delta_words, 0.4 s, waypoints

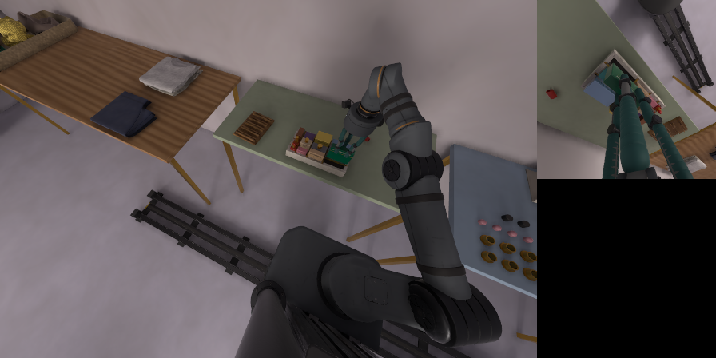R 304 594 440, 0 100 1, -44 0 -90, 35. Base. Camera 751, 0 89 46, 100 0 0

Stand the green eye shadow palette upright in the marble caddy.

R down 33 near 1 tipaway 0 close 6 B500501500
